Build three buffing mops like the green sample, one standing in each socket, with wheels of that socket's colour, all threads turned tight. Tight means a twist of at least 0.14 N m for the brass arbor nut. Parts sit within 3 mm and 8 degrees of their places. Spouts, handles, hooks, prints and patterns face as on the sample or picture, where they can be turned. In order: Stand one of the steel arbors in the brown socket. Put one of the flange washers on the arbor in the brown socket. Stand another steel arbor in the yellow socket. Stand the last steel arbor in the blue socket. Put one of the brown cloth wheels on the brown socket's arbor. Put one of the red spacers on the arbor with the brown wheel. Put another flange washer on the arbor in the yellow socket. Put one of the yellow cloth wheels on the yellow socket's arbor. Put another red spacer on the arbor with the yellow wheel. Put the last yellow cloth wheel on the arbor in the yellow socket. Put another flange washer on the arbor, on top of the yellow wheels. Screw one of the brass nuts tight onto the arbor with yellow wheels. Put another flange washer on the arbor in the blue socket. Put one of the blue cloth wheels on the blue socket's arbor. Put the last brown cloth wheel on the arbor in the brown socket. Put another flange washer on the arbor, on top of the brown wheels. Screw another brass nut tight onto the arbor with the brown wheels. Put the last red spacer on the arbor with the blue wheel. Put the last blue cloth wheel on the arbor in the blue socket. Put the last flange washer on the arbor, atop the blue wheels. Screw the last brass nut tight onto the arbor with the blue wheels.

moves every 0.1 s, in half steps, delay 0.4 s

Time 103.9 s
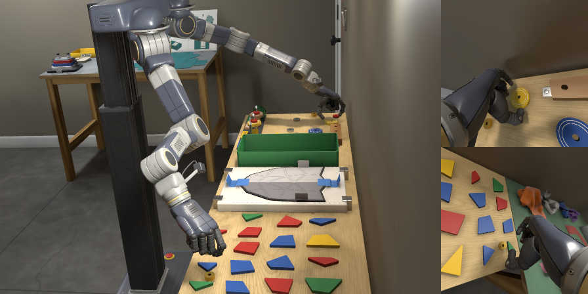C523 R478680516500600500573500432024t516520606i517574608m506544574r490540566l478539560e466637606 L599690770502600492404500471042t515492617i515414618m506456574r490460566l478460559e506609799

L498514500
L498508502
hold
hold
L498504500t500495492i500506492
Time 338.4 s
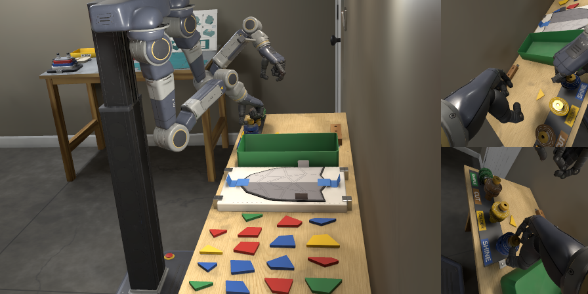C523 R514675724500600500578500563018t517524606i517570608m507543574r490541564l478540557e446656654 L539645757494600493427500568025t516480606i517426607m506457574r490460566l479461560e472648781

R498430488i500504505
R496420480
R496416476
R494422477
R495440481
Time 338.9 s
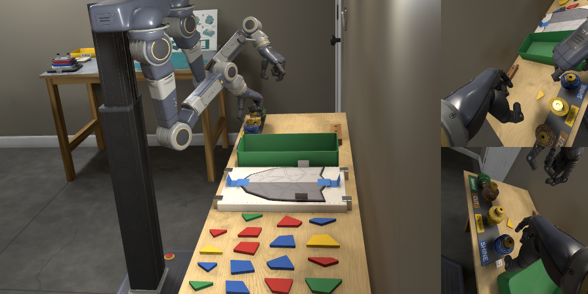C523 R514667724500600501578499563045t515506621i515589623m507543574r490540566l478540559e449655657 L539645757494600493427500568025t516480606i517426607m506457574r490460566l479461560e472648781

R495464483
R496484487
R497494492
hold
hold
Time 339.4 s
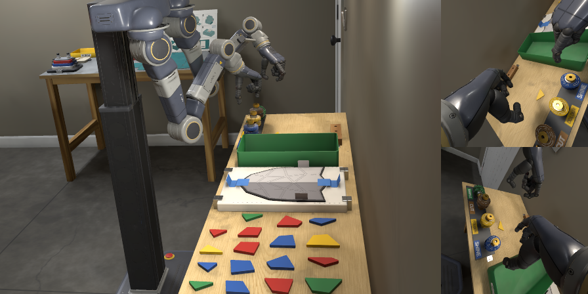C523 R513646718501600501578499563048t515504623i515590624m507543574r490540566l479539560e459652664 L539645757494600493427500568025t516481606i517426607m506457574r490460566l479461560e472648781

hold
hold
hold
hold
hold
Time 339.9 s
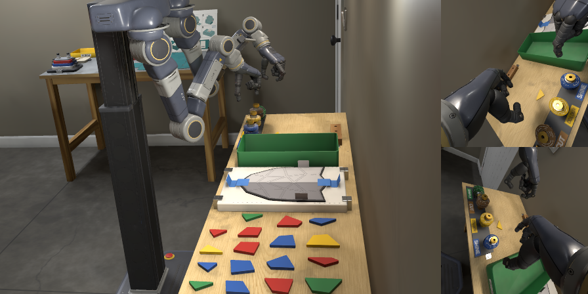C523 R513644717500600500578500563048t515504623i515590624m507543574r490540566l479539560e459652664 L539645757494600493427500568025t516480606i517426607m506457574r490460566l479461560e472648781

hold
hold
hold
hold
hold
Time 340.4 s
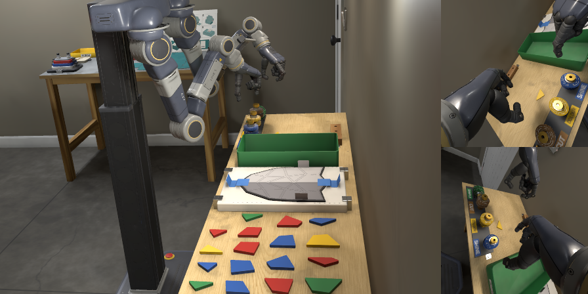C523 R513644717500600500578500563048t515504623i515590624m507543574r490540566l479539560e459652664 L539645757494600493427500568025t516480606i517426607m506457574r490460566l479461560e472648781

done
